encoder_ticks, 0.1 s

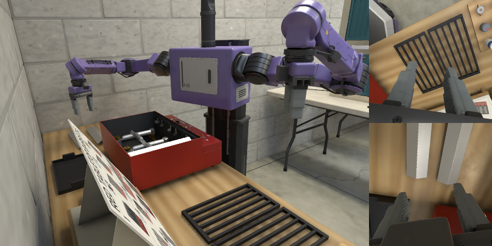R joints 140 98 45 108 -53 -119 141, 406 -495 180, 0 1 -100, -100 -3 0, 66. L joints 128 100 81 118 -7 -164 40, 340 461 316, 0 0 -100, 82 57 0, 40. Torso joints 693. Base. Camera 975 642 505, -72 -62 -33, -64 77 -4
3642,3163,2565,3272,1440,693,3647,66,3503,3188,2975,3391,1966,184,2501,40,693,0,0,2048

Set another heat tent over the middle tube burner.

3639,3171,2565,3147,1400,716,3611,66,3502,3187,2975,3391,1966,184,2501,40,693,0,0,2048
